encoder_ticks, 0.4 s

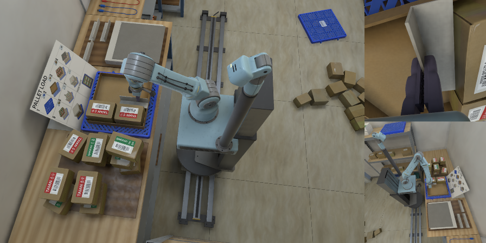R joints -21 40 -40 134 59 43 -88, 424 -31 108, 3 18 -98, 1 98 18, 2. Torso joints 591. Base. Camera 118 622 1391, 4 -39 -92, -99 -10 0
1806,2500,1594,3570,2725,2541,1044,2,591,0,0,2048

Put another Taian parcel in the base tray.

1761,2444,1518,3558,2598,2594,1121,0,591,0,0,2048
